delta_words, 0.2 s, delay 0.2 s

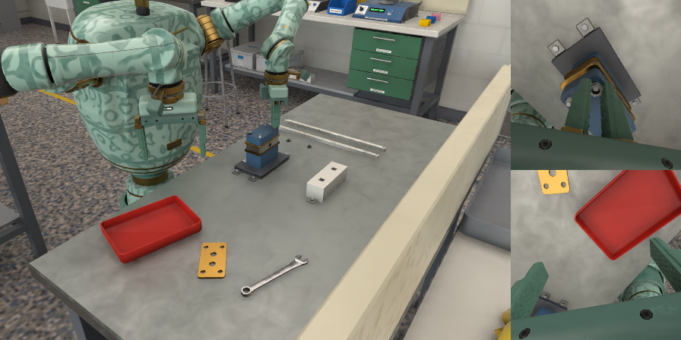R -173 415 772, 0 100 -1, -99 0 -16, 110. L 58 497 1103, 0 100 0, 12 0 -99, 12. Base. Camera 629, 0 51 86, 100 0 0

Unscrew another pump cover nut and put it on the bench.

R right 0 L right 1 up 5 ccw 30 tipright 1 close 12 B500500500
